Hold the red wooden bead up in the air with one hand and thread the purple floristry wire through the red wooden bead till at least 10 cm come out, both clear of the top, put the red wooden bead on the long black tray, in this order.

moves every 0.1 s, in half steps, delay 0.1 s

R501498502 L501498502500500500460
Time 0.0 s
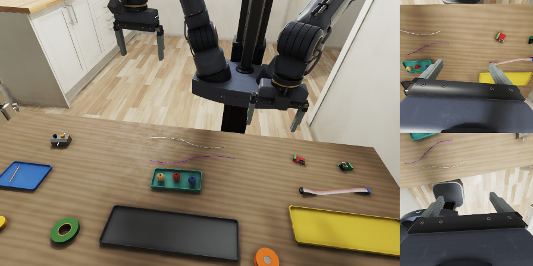C543 R458573415500600500402500521110e477503491 L552599368500600500598500479110e599512425

L493502499498498501460
L481508495494498501460
L458518490485494500500
L434530485476490500460
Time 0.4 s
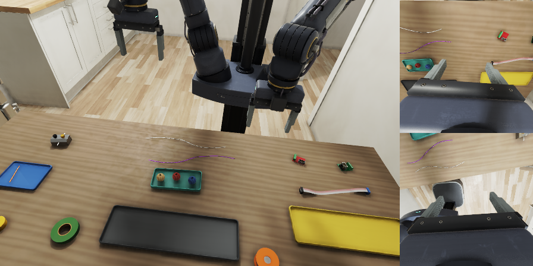C543 R458573415500600500402500521110e477503491 L549601367500600497598499481087e598513424

L419536481470488502460
L412538478468488501470
L406540476466486502500
L406540476466486502500
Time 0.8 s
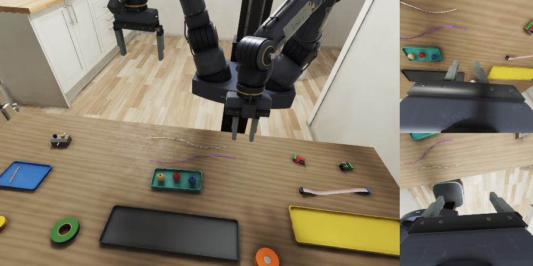C543 R458573415500600500402500521110e477503491 L530609363501597475599496490036e584515424

L408538475466488502500
L411536476468488501500
L409538477466486502500
L409538477466486502500
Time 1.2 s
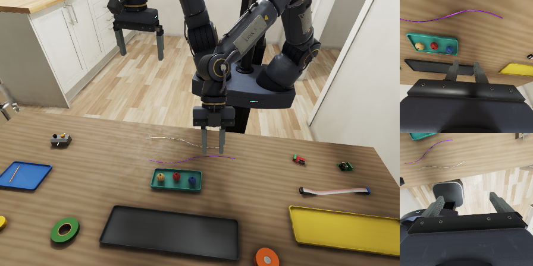C543 R458573415500600500402500521110e477503491 L510618357504588453600496501036e561524428

L412534478468488501500
L419532479469488503500
L432528484473490503500
L456516489481494502500
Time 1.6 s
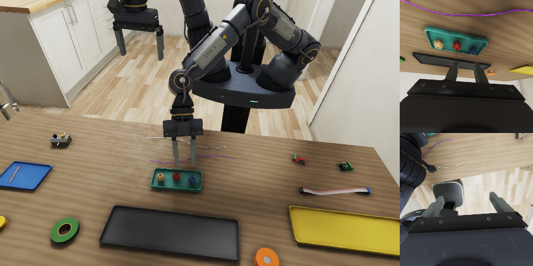C543 R457573415500600500402500521110e477503491 L491626353508575434599499511036e540541435

L478506494489498500500
L493502499
hold
hold
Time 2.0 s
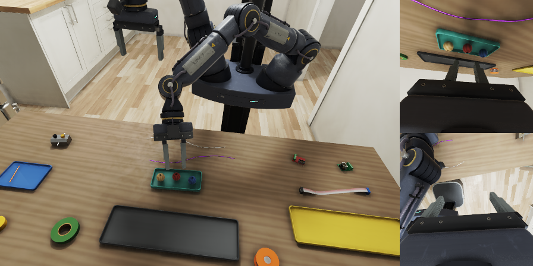C543 R458573415500600500402500521110e477503491 L486628351510571430599500513036e534550437

hold
hold
hold
L505496502
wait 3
L503506501
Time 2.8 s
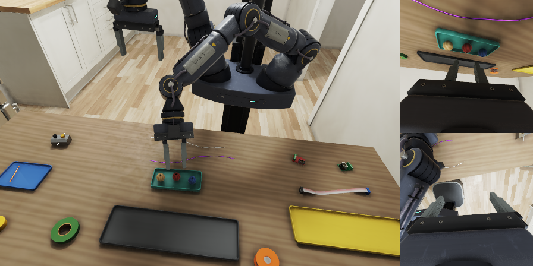C543 R458573415500600500402500521110e477503491 L486627351509571430599500513036e534549437

L503516501
L502530499
L500538500
L500536500
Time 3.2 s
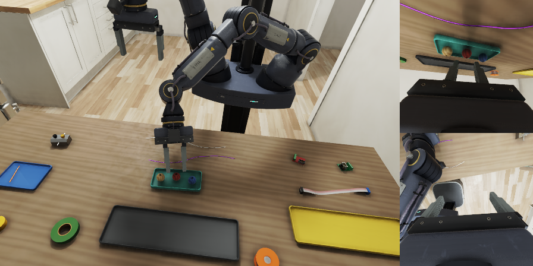C543 R458573415500600500402500521110e477503491 L486633351510571430599500513036e533552437

L503530501
L503520501
L503512503
hold
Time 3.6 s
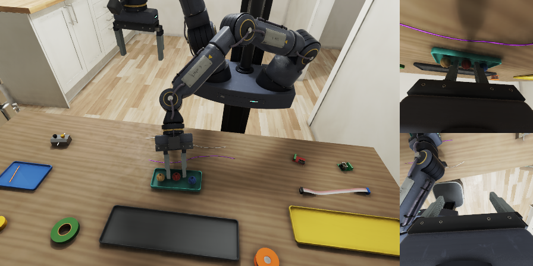C543 R458573415500600500402500521110e477503491 L486639351510571430599500513036e532556436

L501500502
hold
L503498501500500500464
hold
hold
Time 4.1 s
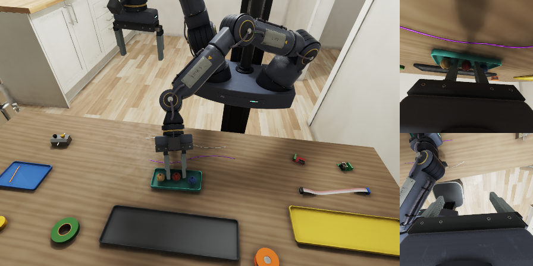C543 R458573415500600500402500521110e477503491 L486639351510571430599500513036e532557436

hold
hold
hold
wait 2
R507504497500494500460 L503490501
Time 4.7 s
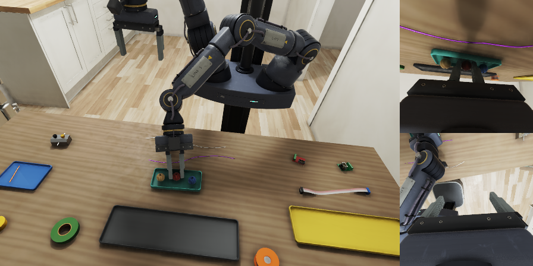C543 R458573415500600500402500521110e477503491 L486639351510571430599500513023e532557436

R510510493499488498460 L503480501501498502500
R518520486497478499460 L505466502503496503500
R522528480497470499500 L510454502507496506500
R524532476497466497460 L519448503514492511500
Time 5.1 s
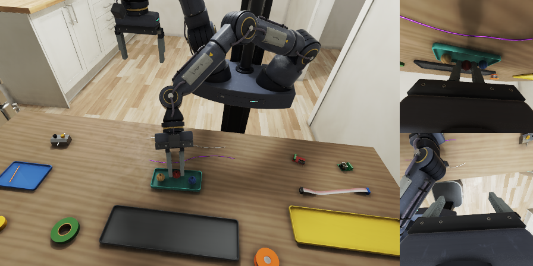C543 R459575413501600499401501511099e477503489 L486635351510571431599501515023e533554436

R525532474497464497460 L527446501522486516500
R526532475497464497460 L532452503526484519500
R526534475497462497460 L534460503527484521500
R526534475497462497460 L537474504527484521500
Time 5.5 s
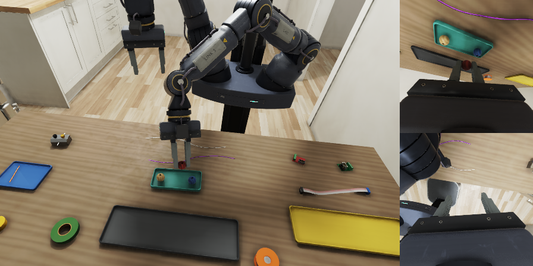C543 R464583407504600498401503484063e477504483 L491624351507582443597509524023e542542431

R525534474497464497469 L538486503527482521500
R525534474497462497500 L538492503527482521500
R524532474497462497500 L538494503527484521500
R524532476497464497500 L538492503527484521500
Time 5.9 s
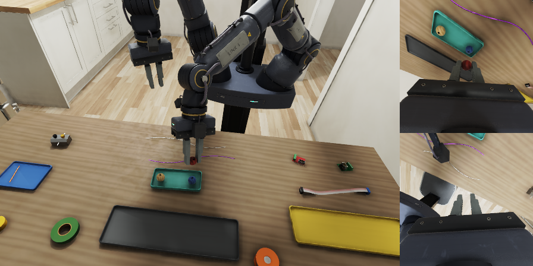C543 R469591401507600498410505456018e476505476 L499621352499592461590518539023e553535423

R526532475497464497500 L538492503526484519500
R526534475497464497500 L536492502527482521500
R524532476497464497500 L536492502527482521500
R524534476497462497500 L538492503527484521500
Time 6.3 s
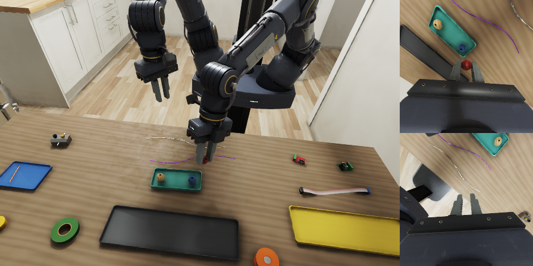C543 R475599395510600498426506433018e475508468 L507619352488597479581522554023e565532416

R524534474497464497500 L537492504527484521500
R525534474497464497500 L537490504527484521500
R526532475497464497500 L536490502527484521500
R524534476497462497500 L538488501527482521500
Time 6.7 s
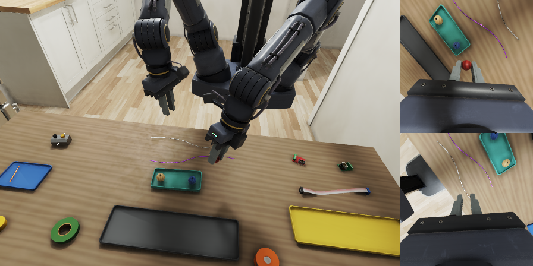C543 R480607389513599499448506415018e474511460 L514618352474597497570521568023e578531410

R524534476497462497500 L538490501527484521500
R524534476497462497500 L536488502527484521500
R526534475497464497500 L534488503527484521500
R524534474497464497500 L536488502527484521500
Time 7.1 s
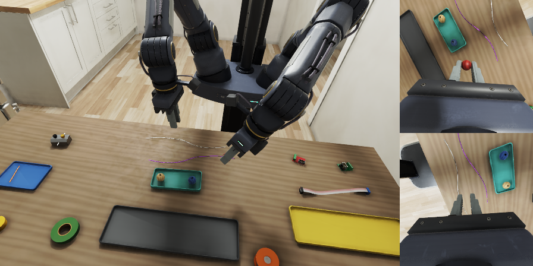C543 R484613384515599501471505404018e473517451 L521616352461591510559517579023e590533405

R522532475497464497500 L535488500527484521500
R523532477496464495500 L535486500527484521500
R524534476496464495500 L533486501524484520500
R523534477497464497500 L527490501520486515500e543520488
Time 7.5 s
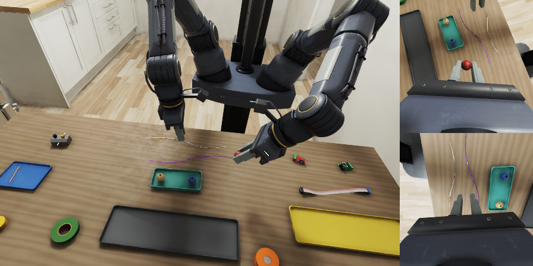C543 R490622378517598503503503400018e472523443 L530613352443579523545507589023e601536401

R521530478497466497500 L520492500514492511500e530518489
R518524481497472497500 L511496500507496506500
R512518488497478499500
R507510495
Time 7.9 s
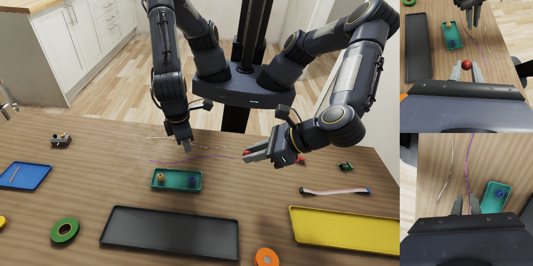C543 R494629372518598506528500404018e471530435 L534611351435571526538500593023e608538399

R504502498 L501498502500500500500
R503498501500500500500
hold
hold
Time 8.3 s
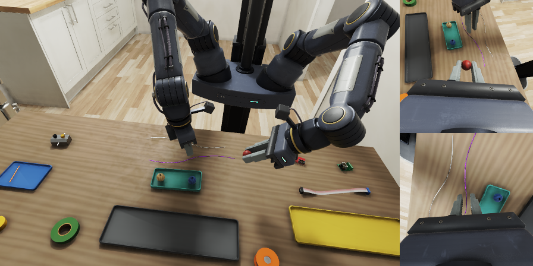C543 R495631371518598506533500405018e472532434 L534611351434571527538500593023e607539399

hold
R500498504 L500500504
L498500505
hold
hold
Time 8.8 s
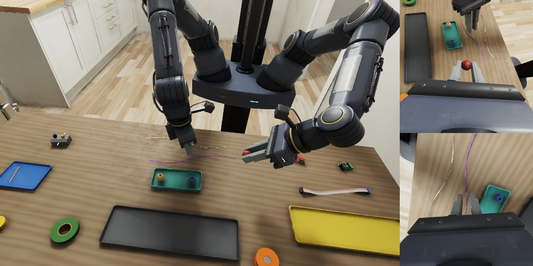C543 R495630372518598506533500405018e472532434 L534612352434571527538500593023e607539399

R501498502
hold
R501502502
R501512502
R499524503
R499534503
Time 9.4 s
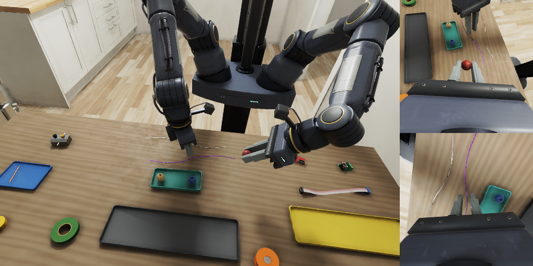C543 R495632372518598506533500405018e472532434 L534611352435571527538500593023e607538399

R501538502
R501534502
R498522501
R500514500
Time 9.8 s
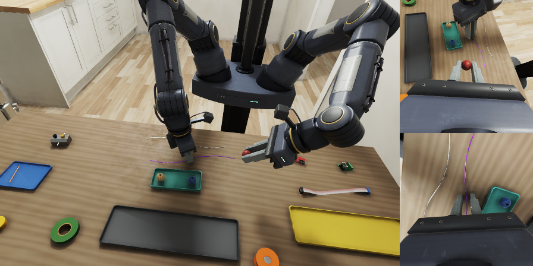C543 R495640372518598507533500405018e471536431 L534612352435571527538500593023e607538399

R501506502
hold
hold
hold
R500498500500500500497
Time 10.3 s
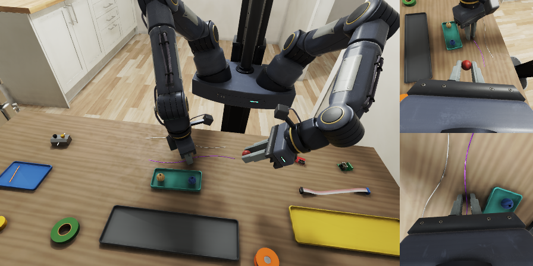C543 R495642372518598506533500405018e471537430 L534611352435571527538500593023e607538399

R500500500500500500496
R501500502
hold
R501498502500500500497
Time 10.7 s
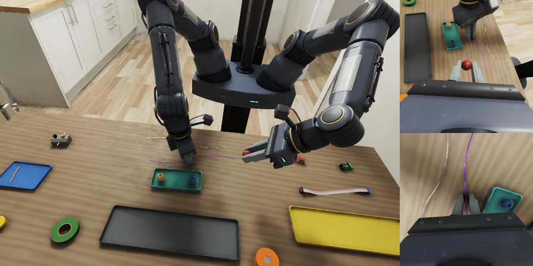C543 R495642372518598506533500405014e471537430 L534611352435571527538500593023e607538399

hold
R501498502500500500497
hold
R501498502498500501497
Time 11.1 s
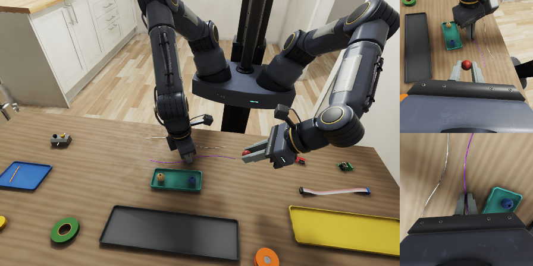C543 R495642372518598507533500405006e471537430 L534612352435571527538500593023e607538399

hold
hold
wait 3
R501492502
R498482501
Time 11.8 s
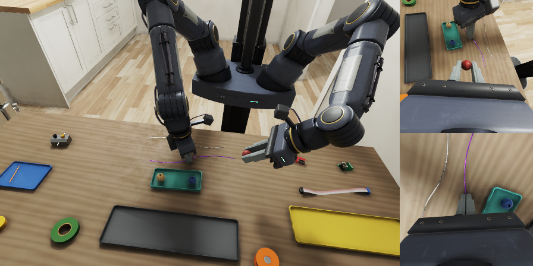C543 R495642372518598506533500405001e471537430 L534612352435571527538500593023e607538399

R497464497500502500500
R491448489500504500500
R481436476501508502500
R472428466501512502500
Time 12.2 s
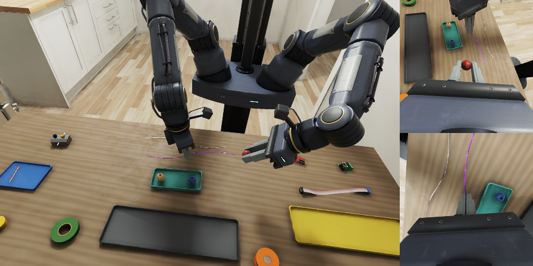C543 R493633370518598506530500405001e471534432 L534611352435571527538500593023e607538399

R470424461501514502500
R469422459501514502500
R478430466501510502500
R492442477501508502500
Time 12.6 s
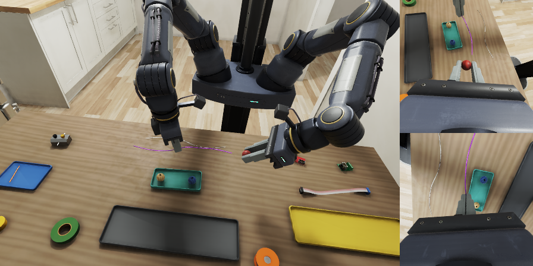C543 R487618362517598505522501402001e472533433 L534612352435571527538500593023e607538399

R501462488
R505476496
hold
hold
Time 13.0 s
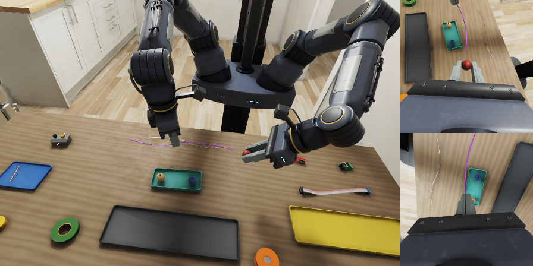C543 R487609358516599504518501402001e474532432 L534612352435571527538500593023e607538399

hold
R504496500502498504500
R513494499503498507500
R518494496501498508500
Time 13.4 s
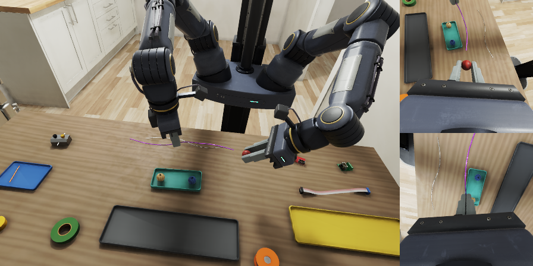C543 R487608358515599505519503402001e475532432 L534611352435571527538500593023e607538399

R518492496501498508500
R514494498502498505500
R512498497
R510500498
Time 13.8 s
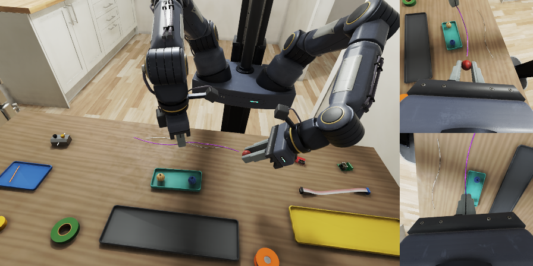C543 R491607357510599507520505402001e479533430 L534611352435571527538500593023e607538399

hold
R504498500
hold
hold
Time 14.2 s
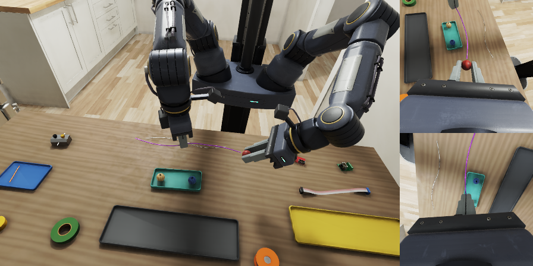C543 R492608356510599507520505402001e480533429 L534611352435571527538500593023e607538399

hold
R500500504
R502502504
hold
R503500501
R506498499
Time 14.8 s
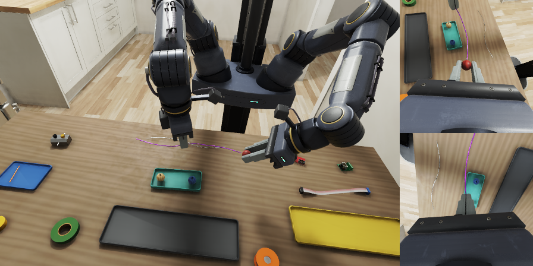C543 R492608356510599507520505402001e480533429 L534611352435571527538500593023e607538399

R509498500
R507498501
R506498499
hold
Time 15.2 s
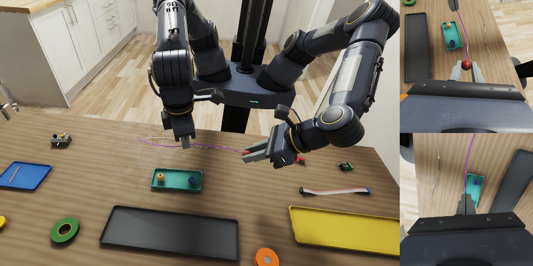C543 R494608356510599507520505402001e481533429 L534612352435571527538500593023e607538399

hold
hold
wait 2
R506498499
R514498496501502502500
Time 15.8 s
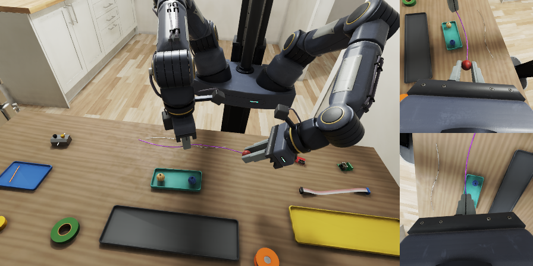C543 R494608356510599507520505402001e481534428 L534611352435571527538500593023e607538399

R520498496
R524498496501502502500
R531498495501504502500
R536498497500508500500
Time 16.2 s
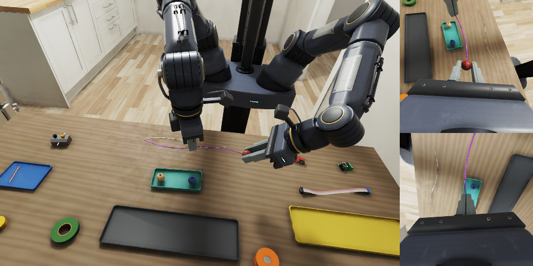C543 R499608354509599508518506402001e484534427 L534612352435571527538500593023e607538399

R539500505497514499500
R539502509497520499500
R537502510498524496500
R539502509498526496500
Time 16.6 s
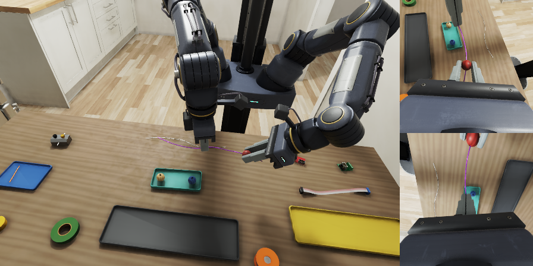C543 R507608354510599506506505400001e487533427 L534611352434571527538500593023e607538399

R540504511496528495500
R539506509495526493500
R531506506495520489500
R525508502494514485500
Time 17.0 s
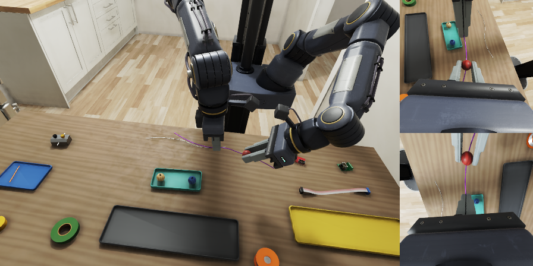C543 R516610356515599501487503401001e489530429 L534611352434571527538500593023e607538399

R520508500494512485500
R520508500494512485500
R528508499493514484500
R535508495493516484500
